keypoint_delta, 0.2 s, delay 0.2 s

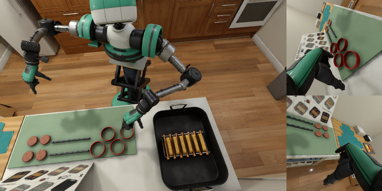R -608 645 459, 0 100 0, -47 0 -88, 65, tips 15 -7 125, 15 101 125, 6 44 74, -10 40 66, -21 39 60. L -80 729 231, 1 90 -44, 99 4 10, 64, tips 15 8 124, 15 -99 126, 6 -43 74, -10 -40 66, -22 -39 59. Base. Camera 846, -2 86 51, 100 2 0

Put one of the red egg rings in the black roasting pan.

R501500500501499504497499496t500500500i500500500m500500500r500500499l500500500 L460543505502498501510502500t500500500i500498499m500500500r500500500l500500500 B500500500
